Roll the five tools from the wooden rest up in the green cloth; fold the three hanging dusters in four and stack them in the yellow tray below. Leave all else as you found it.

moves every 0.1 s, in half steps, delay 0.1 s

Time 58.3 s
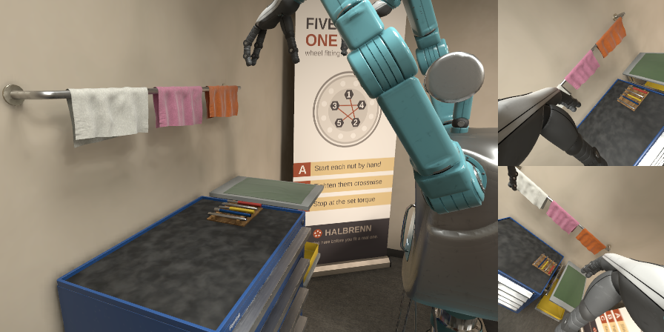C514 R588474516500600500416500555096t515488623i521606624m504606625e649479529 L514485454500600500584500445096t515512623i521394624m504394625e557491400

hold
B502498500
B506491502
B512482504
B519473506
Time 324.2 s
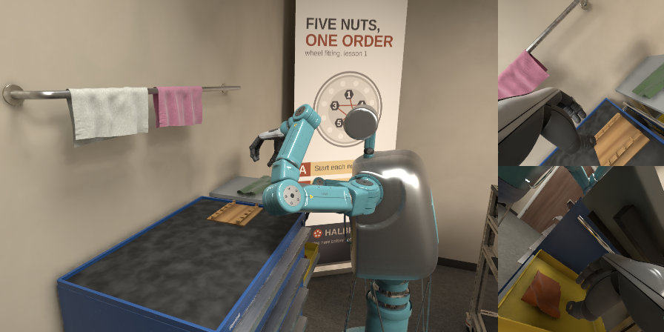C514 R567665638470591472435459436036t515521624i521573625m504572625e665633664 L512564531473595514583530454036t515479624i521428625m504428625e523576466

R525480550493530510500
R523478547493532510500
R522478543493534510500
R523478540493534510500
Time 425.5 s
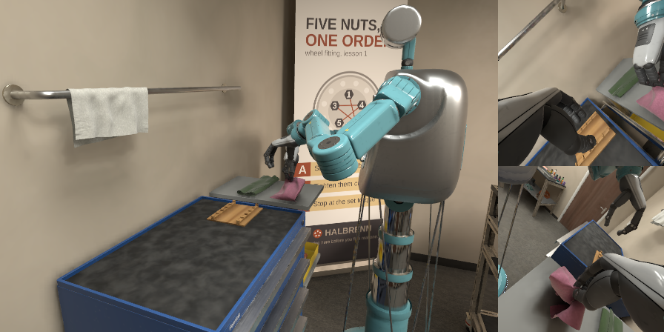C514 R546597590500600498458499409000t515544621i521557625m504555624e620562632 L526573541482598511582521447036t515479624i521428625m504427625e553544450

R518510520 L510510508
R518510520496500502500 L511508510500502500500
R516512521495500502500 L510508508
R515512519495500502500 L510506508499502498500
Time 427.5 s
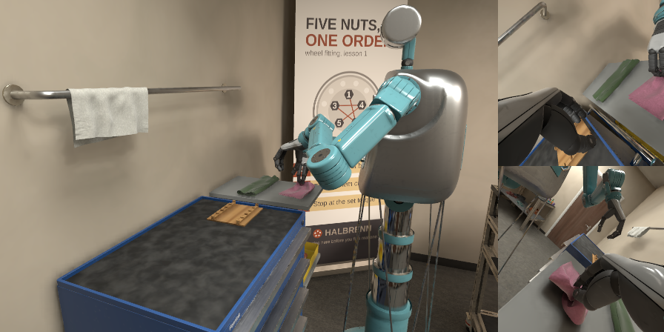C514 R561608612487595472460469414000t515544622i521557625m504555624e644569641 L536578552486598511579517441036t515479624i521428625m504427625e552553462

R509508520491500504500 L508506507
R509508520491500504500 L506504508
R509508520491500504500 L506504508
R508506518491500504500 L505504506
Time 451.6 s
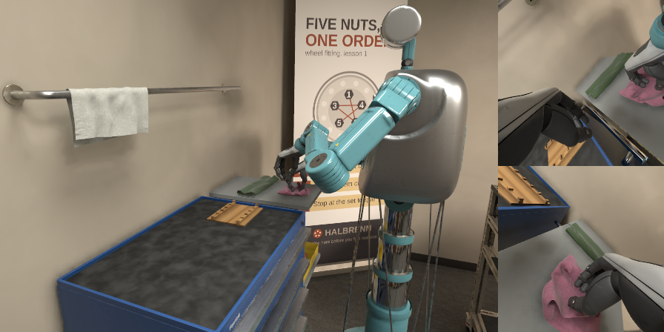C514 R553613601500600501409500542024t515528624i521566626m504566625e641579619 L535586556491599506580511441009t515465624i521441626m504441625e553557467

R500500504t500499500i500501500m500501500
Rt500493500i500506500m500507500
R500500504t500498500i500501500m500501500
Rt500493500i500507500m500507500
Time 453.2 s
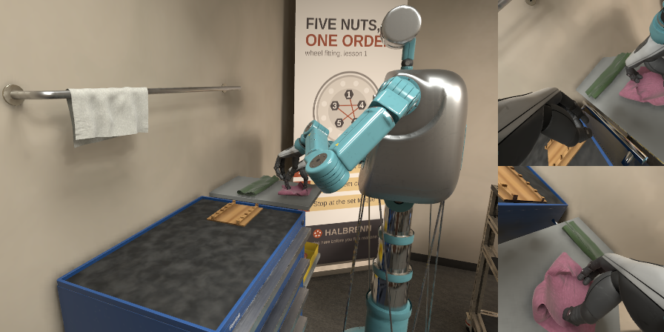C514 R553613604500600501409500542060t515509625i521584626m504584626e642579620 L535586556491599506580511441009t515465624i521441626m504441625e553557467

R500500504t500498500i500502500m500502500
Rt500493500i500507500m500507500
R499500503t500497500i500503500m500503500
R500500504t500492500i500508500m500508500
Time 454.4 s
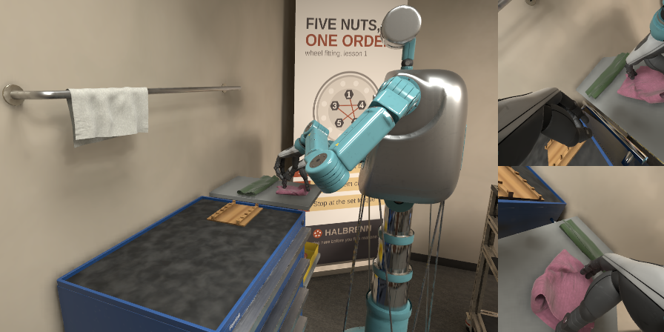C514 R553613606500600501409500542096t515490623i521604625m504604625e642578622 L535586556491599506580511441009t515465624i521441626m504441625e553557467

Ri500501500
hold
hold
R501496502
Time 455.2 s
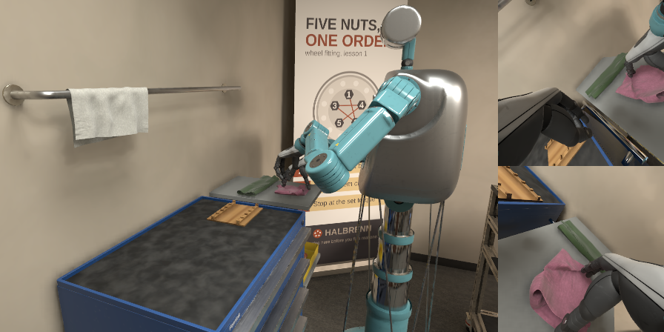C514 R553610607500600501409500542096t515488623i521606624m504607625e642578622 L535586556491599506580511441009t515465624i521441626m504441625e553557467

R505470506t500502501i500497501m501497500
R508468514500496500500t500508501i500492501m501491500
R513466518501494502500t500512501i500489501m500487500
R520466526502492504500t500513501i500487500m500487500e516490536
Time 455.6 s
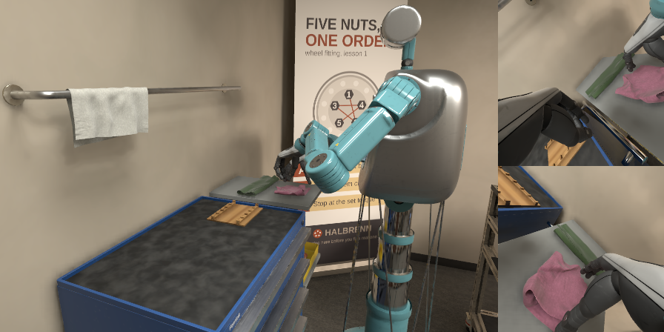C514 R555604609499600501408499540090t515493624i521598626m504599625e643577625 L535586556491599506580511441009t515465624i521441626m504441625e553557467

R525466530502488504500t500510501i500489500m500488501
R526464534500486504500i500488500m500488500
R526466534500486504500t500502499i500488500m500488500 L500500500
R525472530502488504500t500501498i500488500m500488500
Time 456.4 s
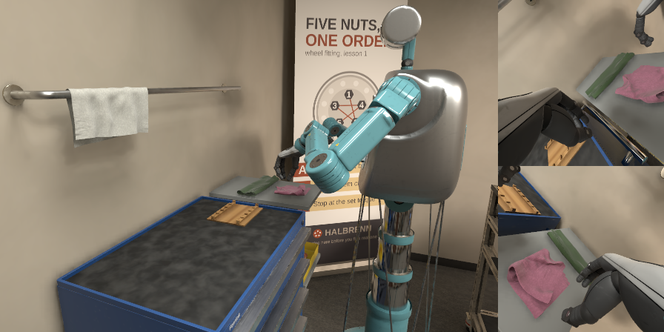C514 R564592620494600502404494526049t515512624i521575626m504576625e653572639 L535586556491599506580511441009t515465624i521441626m504441625e553557467

Rt500506499i500495499m500497499
Rt500501500i500499500m500499500
Rt500501500
Rt500504500i500499500m500499500
R497504499500504500500t500503500i500500499m500501500
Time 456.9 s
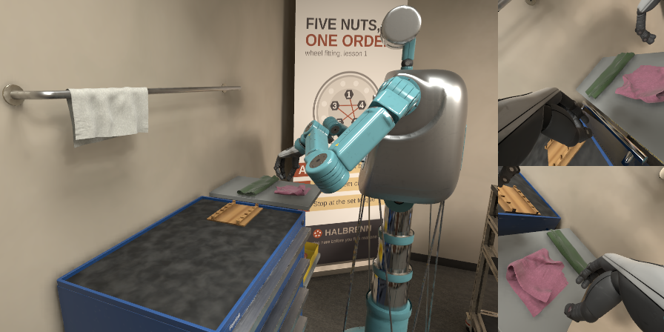C514 R564592621494600502404494526042t515517624i521573625m504574625e653572639 L535586556491599506580511441009t515465624i521441626m504441625e553557467

R495508498499508498500t500498500i500504500m500504500
R489514496499514498500t500494500i500508500m500507500
R485518496497520499500t500493500i500508501m500506500
R481524493497526497500
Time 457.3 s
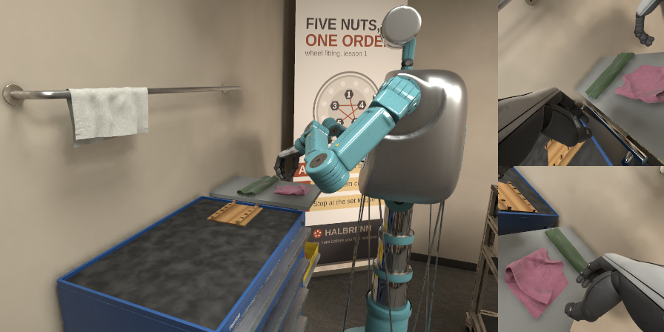C514 R562594620495600502406495533047t515516624i521578625m504578625e651574636 L535586556491599506580511441009t515465624i521441626m504441625e553557467

R480528494498530495500t500498500i500502500
R477530493498532495500
R475530494498532496500
R477528493498530496500
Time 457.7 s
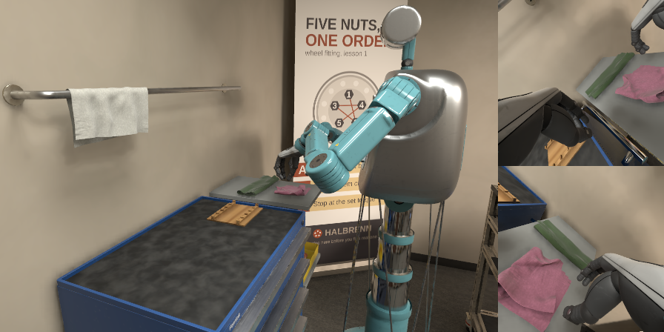C514 R558600619498600500415499553053t515513624i521581625m504581625e644577627 L535586556491599506580510441009t515465624i521441626m504441625e553557467

R480526494498528496500
R484526494498524496500e476498480
R488524497499516498500e482494495
R493522499499510498500e491494504
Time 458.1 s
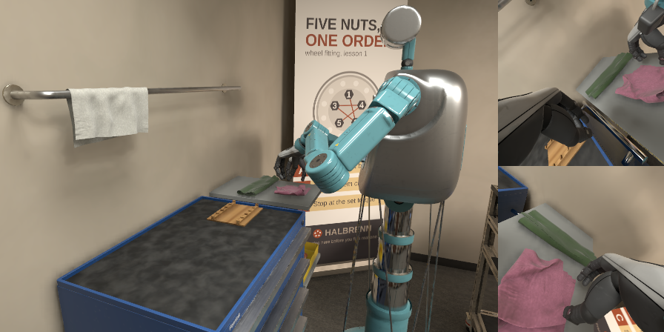C514 R554606617501600499427502568053t515513624i521581625m504581625e639577622 L535586556491599506580511441009t515465624i521441626m504441625e553557467

R496520500e494496507
R496518502
R497518499
R499516498
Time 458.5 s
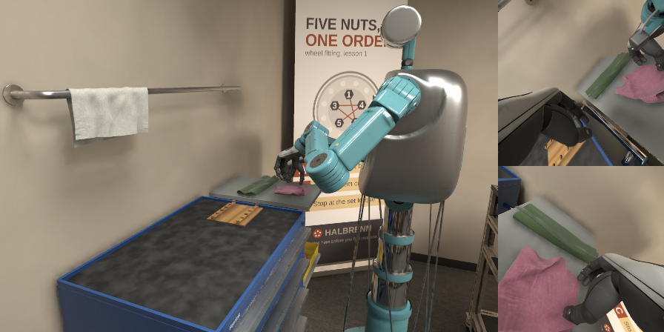C514 R553610617502600498429502571053t515513624i521581625m504581625e638577623 L535586556491599506580510441009t515465624i521441626m504441625e553557467

R499512498
R500510500
R500506500
hold
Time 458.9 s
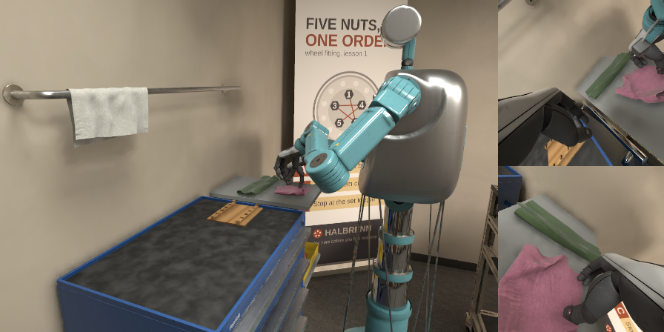C514 R553613617502600498429503570053t515513624i521581625m504581625e639577622 L535586556491599506580511441009t515465624i521441626m504441625e553557467

R500500500
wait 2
R500502500
hold
R500504500
hold
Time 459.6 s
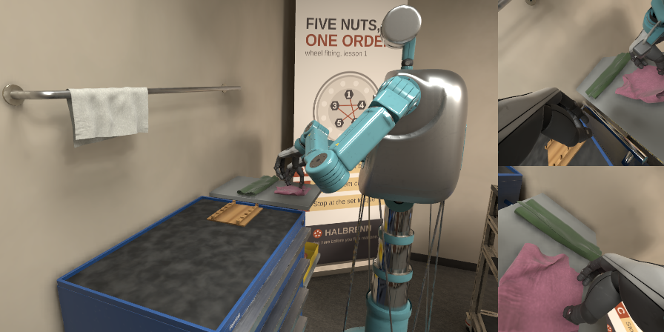C514 R553613617502600498429502570053t515513624i521581625m504581625e639577622 L535586556491599506580511441009t515465624i521441626m504441625e553557467

R500504500
hold
R500504500
R500504500
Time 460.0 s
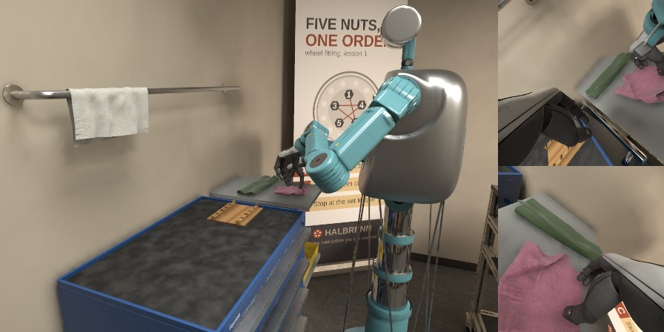C514 R552614617501600498429502570053t515513624i521581625m504581625e639577622 L535586556491599506580511441009t515465624i521441626m504441625e553557467

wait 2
Rt500498500i500502500m500502500
R501504497
R503504497t500497500i500504500m500503500
R505504496t500497500i500504500m500503500
Rt500496500i500506500m500505500
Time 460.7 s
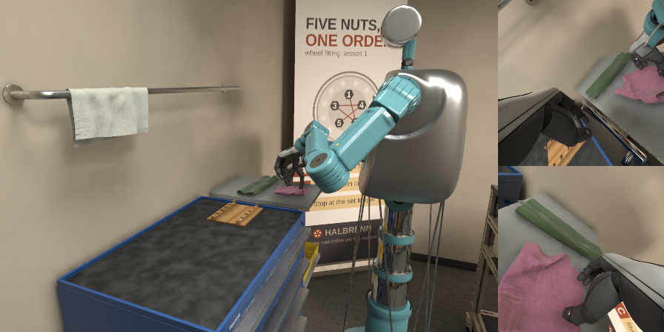C514 R553614617501600498429502570057t515511624i521583625m504583625e639577622 L535586556491599506580511441009t515465624i521441626m504441625e553557467

R504502498t500496500
R504504498t500496500i501506500m500505500
R504504498t500498500m500504500
R504504498t500497500i501505500m500505500
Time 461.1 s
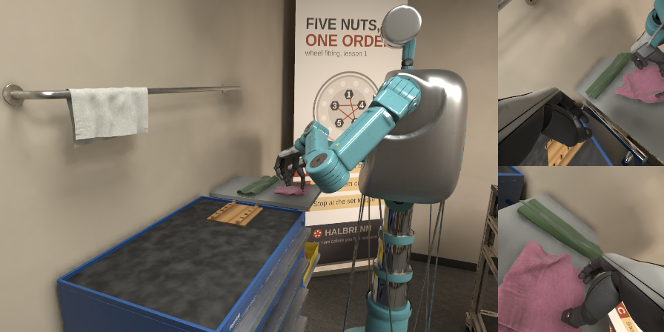C514 R553614616501600498429502570066t515507624i521588625m504588625e640577622 L535586556491599506580511441009t515465624i521441626m504441625e553557467

R503504497
R503504497t500497500i500505500m500505500
R505504496
Rt500496500i500504500m500505501
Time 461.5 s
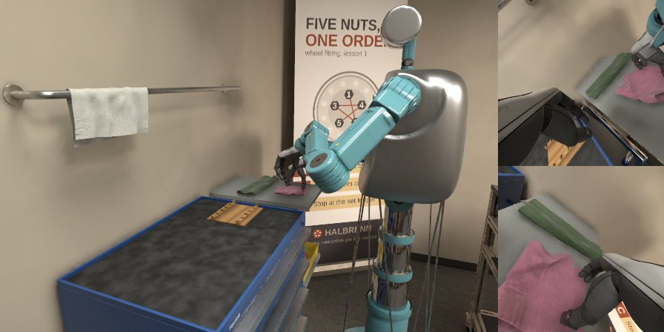C514 R554614615501600499429502570074t515504624i522593625m504592625e640578621 L535586556491599506580511441009t515465624i521441626m504441625e553557467

R504504498t500497500
R504504498t500495500i500503500m500504501
R505504498t500496500i500501500
Rt500494500m500504500
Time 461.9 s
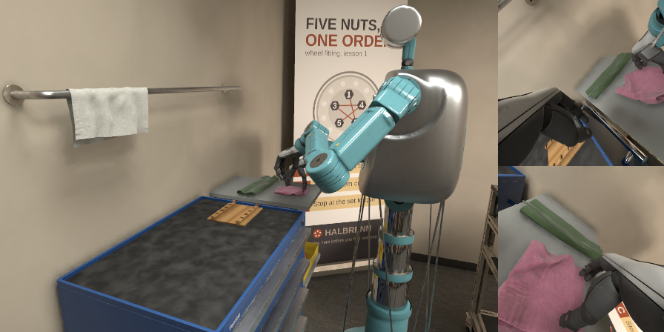C514 R554614615501600499429502570081t515501624i522597625m504596625e641578621 L535586556491599506580511441009t515465624i521441626m504441625e553557467

R504504498t500495500
R504504498i500499500
hold
R502504499t500501500i499497500m500499500
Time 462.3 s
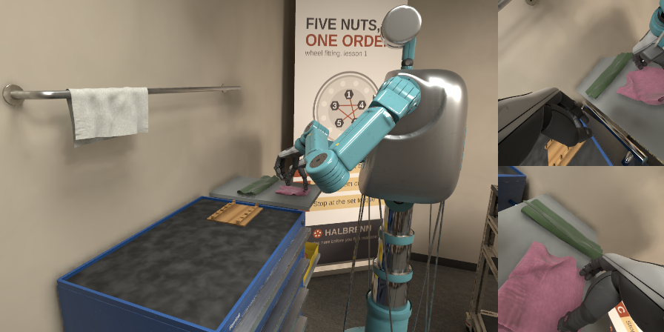C514 R555614614501600499429502570085t515497625i522596625m504598625e641578621 L535586556491599506580511441009t515465624i521441626m504441625e553557467

Rt500507501i499495501m500497500
Rt500508501i500494501
Rm500497501
Rt500502500i500498500
Rt500499499m500499500
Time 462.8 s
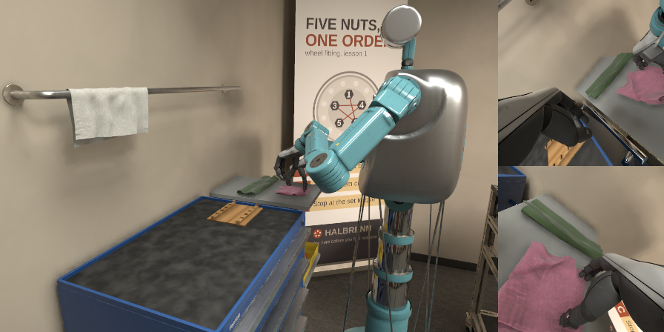C514 R555614614501600499429502570074t515504626i521591626m504595626e641578621 L535586556491599506580511441009t515465624i521441626m504441625e553557467

Rt500497499i500501500
hold
hold
R504504498t500497500i500502500m500501500
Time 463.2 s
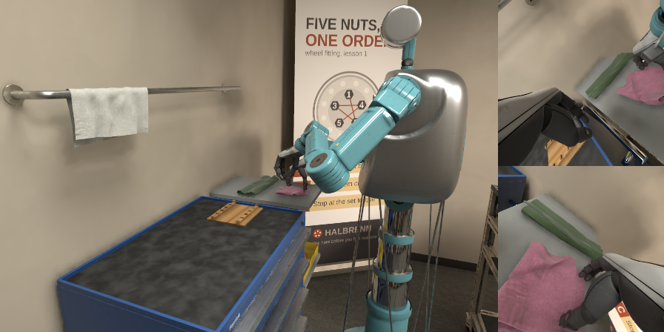C514 R555614614501600499429502570077t515502625i521592626m504594625e641578621 L535586556491599506580511441009t515465624i521441626m504441625e553557467

Rt500494500i500505500m500504500
R505504498t500493500i500506500m500505500
Ri500506499
Rt500496499i500504499m500504500
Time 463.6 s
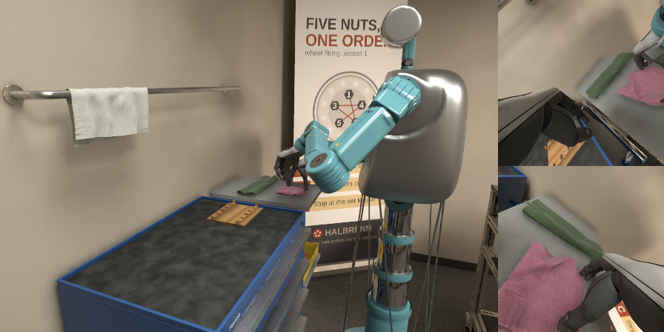C514 R556614614501600498429502570086t515497625i521598626m504598625e641578621 L535586556491599506580511441009t515465624i521441626m504441625e553557467

Rt501496499i500503499
Rt501496499i500501500m500504500
Rt501496499i500499500
Rt500496499
Rm499504500
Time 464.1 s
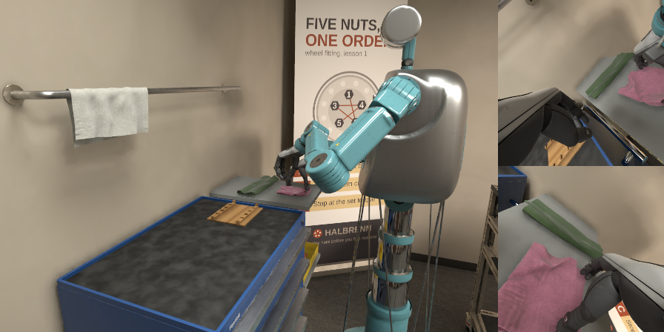C514 R556614614501600498429502570089t515495624i521600625m504598625e641578621 L535586556491599506580511441009t515465624i521441626m504441625e553557467

R500500500500500500500
R500498500t500501500
R497496499
R495488498m500498500
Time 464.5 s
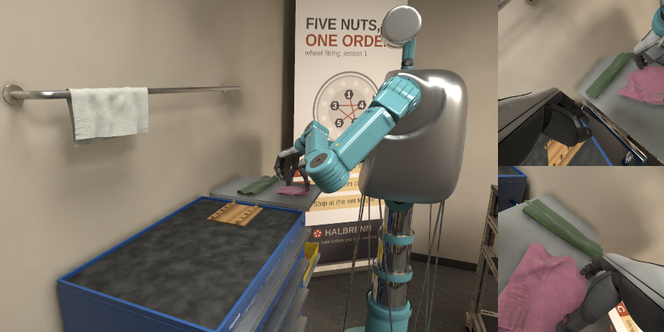C514 R556614614501600499429502570093t515493624i521599625m503602625e641578621 L535586556491599506580510441009t515465624i521441626m504441625e553557467

R493480499t500501500
R490474498
R489474496500498500500t500503500i500497500m501498500
R488478492500492500500t500509500i500491500m501493500
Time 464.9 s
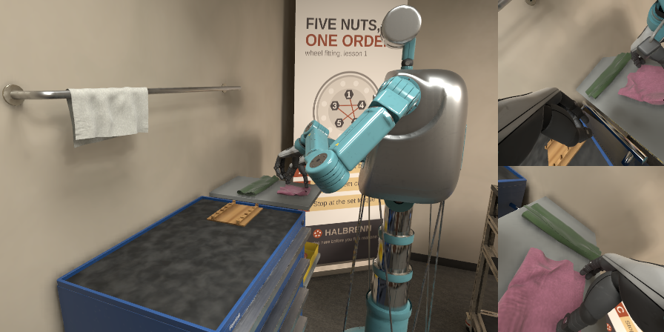C514 R554609613501600498429502570091t515494624i521599625m504600625e638577621 L535586556491599506580511441009t515465624i521441626m504441625e553557467

R486484489500488500500t500514500i500487500m500488500
R484492485500486500500t500514500i500487500m500488500
R484498483501484502500t500513500i500487500m500488500
R483502481501482502500t500506500i500494500m500488500
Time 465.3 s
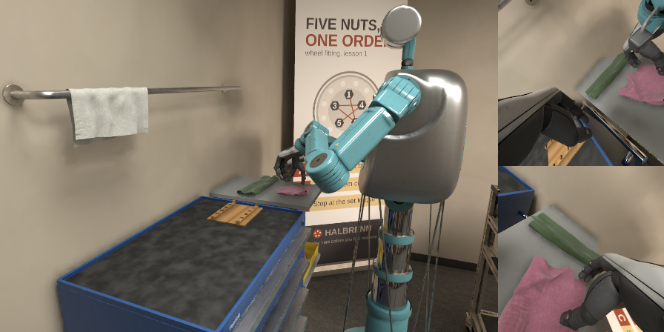C514 R551607611501600499423502564064t516508624i521585625m504588625e636576621 L535586556491599506580511441009t515465624i521441626m504441625e553557467

R483502481501482502500t500505500i500495500m500490500
R483500481501482502500t500504500i500496500m500495500
R483500481500482500500m500497500
R484502483500482500500t499500500i500499500m500499500
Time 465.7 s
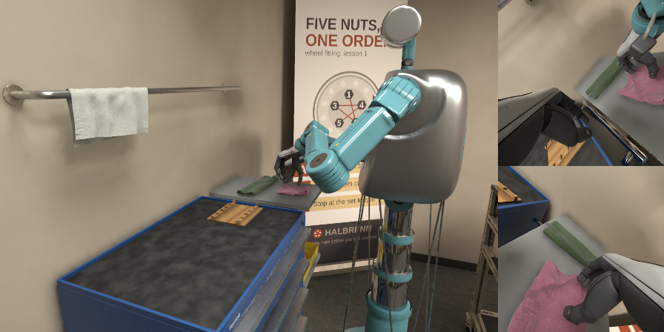C514 R547607607500600500415500553048t516515624i521578625m504578625e634575621 L535586556491599506580511441009t515465624i521441626m504441625e553557467

R484504485501484502500t500505500i500496500m500497500
R488506488501488502500t500499500i500500501m500500501
R492510493500490500500t500505500i500496500m500498500
R496514495t499500500i500501500m500501500
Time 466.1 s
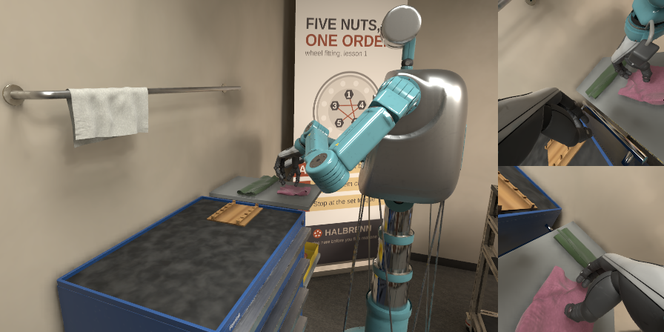C514 R544608604500600500410500544044t515517624i521576626m504576626e633575621 L535586556491599506580511441009t515465624i521441626m504441625e553557467

R500518500t500501500
R501518502t500499500m500501500
R501514502
R500510500
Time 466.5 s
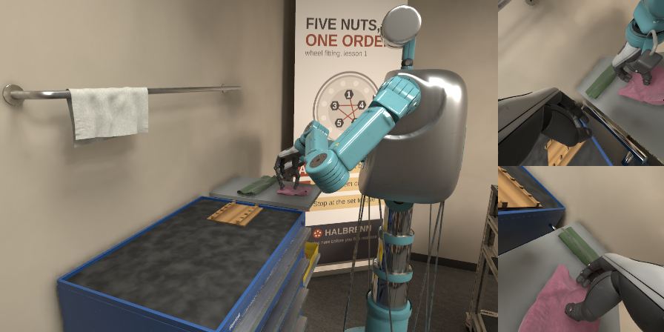C514 R544611604500600500409500542044t515518624i521576625m504576625e633575621 L535586556491599506580511441009t515465624i521441626m504441625e553557467

R500508500
hold
hold
hold
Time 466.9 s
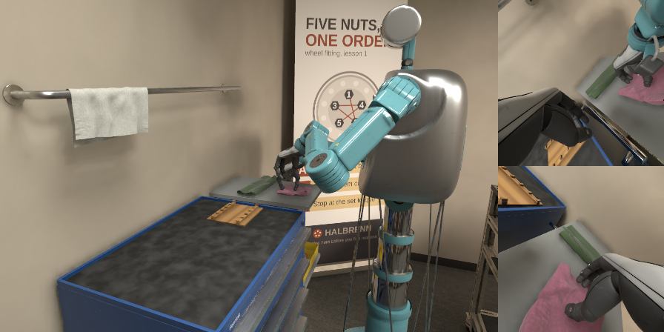C514 R544613604500600500409500542044t515517624i521576625m504576625e634575621 L535586556491599506580511441009t515465624i521441626m504441625e553557467

hold
R500502500
hold
R500504500
hold
R500502500
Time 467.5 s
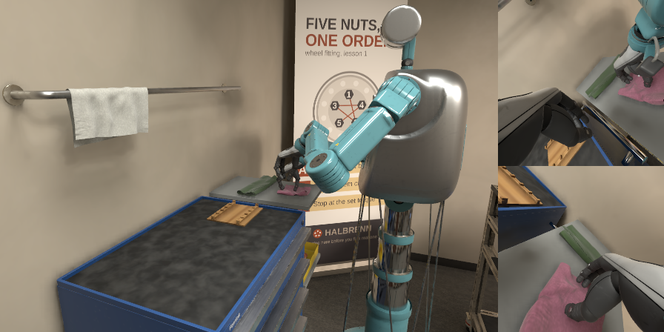C514 R544613604500600500409500542044t515517624i521576625m504576625e634576621 L535586556491599506580511441009t515465624i521441626m504441625e553557467

R500502500
R500504500
R500504500
R500504500
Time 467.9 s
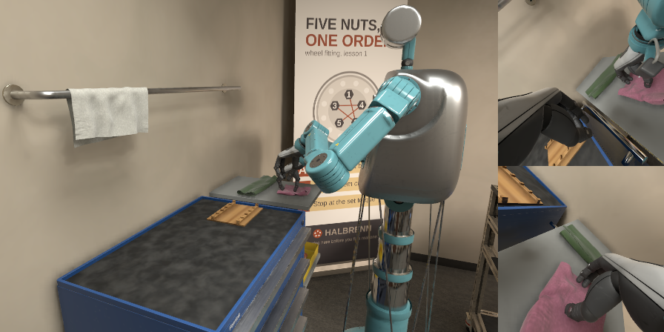C514 R544614604500600500409500542044t515517624i521576625m504576625e634576621 L535586556491599506580511441009t515465624i521441626m504441625e553557467

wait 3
R502504499
R504504498
R507502497
R510502498
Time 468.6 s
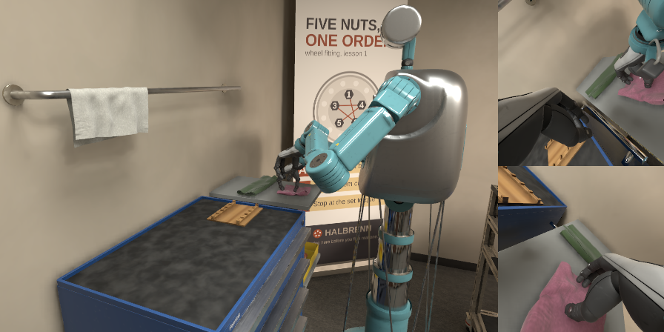C514 R545614604500600500409500542044t515518624i521576625m504576625e634576621 L535586556491599506580511441009t515465624i521441626m504441625e553557467

R510504498
R511504495500502500500
R511504495
R511504495
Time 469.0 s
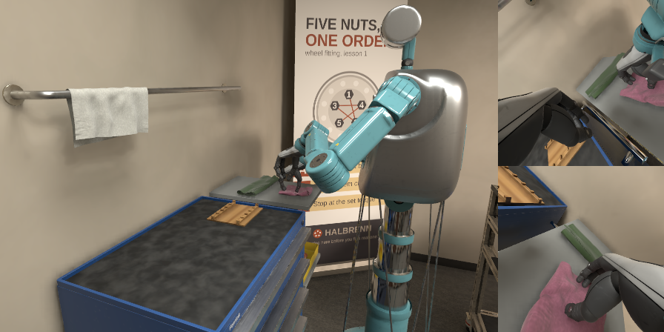C514 R547614603499600500410499543044t515518624i521576625m504577625e636577620 L535586556491599506580511441009t515465624i521441626m504441625e553557467

R511504495
R509504496t501499501
R507502497
hold
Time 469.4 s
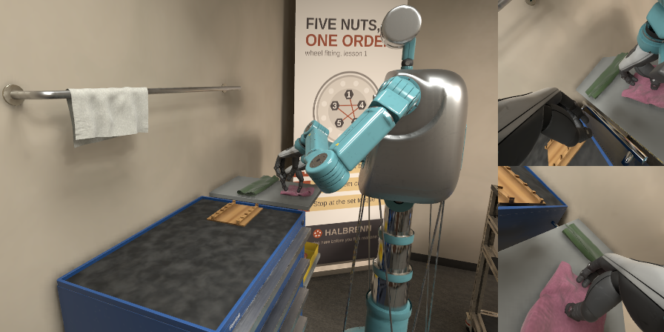C514 R548614602500600500410500543044t515518625i521576625m504577625e637577620 L535586556491599506580511441009t515465624i521441626m504441625e553557467

R502504499
hold
Rt500498500
R502504499
R505502498500502500500
R509502496
R511504495
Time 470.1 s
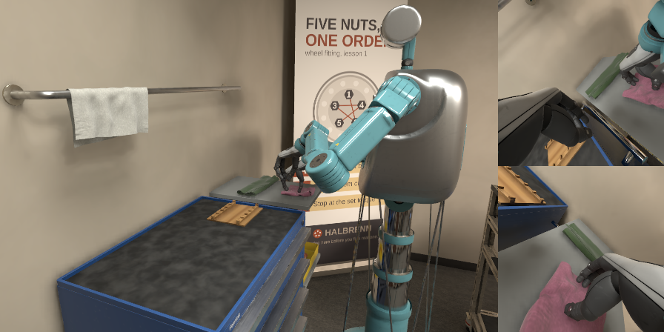C514 R549614602500600500410500544044t515517625i521576625m504577625e638577620 L535586556491599506580511441009t515465624i521441626m504441625e553557467

R515504493500502500500
R516502491t500498499m500499500
R517504490
R518504492500502500500
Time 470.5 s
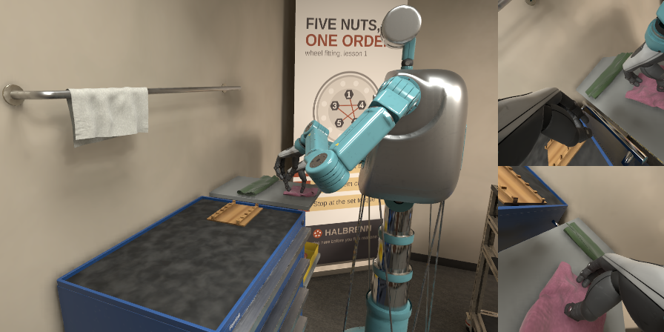C514 R552614600500600500411500545045t515517624i521576625m504576625e640578619 L535586556491599506580511441009t515465624i521441626m504441625e553557467

R518502492t499499500
R518502492500502500500
R517502490t499500500
R518504492499502498500
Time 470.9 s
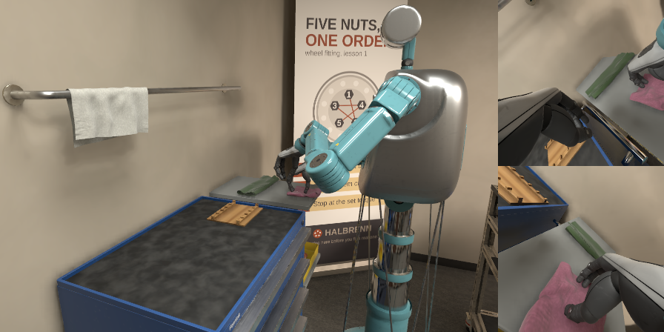C514 R556614598499600500411499546045t515516624i521576625m504576625e643580619 L535586556491599506580511441009t515465624i521441626m504441625e553557467

R518504492499502498500t500501501
R518504492500502500500
R516504491500502500500m500501501
R514504492
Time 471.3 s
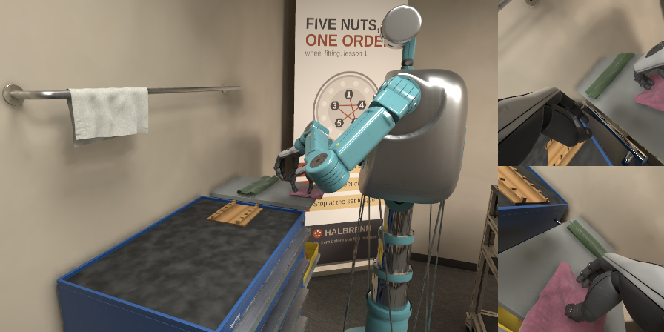C514 R559614597499600500412499547043t515518624i521576625m504576625e646580618 L535586556491599506580511441009t515465624i521441626m504441625e553557467

R512504492499502498500
R509504496t501499500
R505504498t501499500
Rm499500500
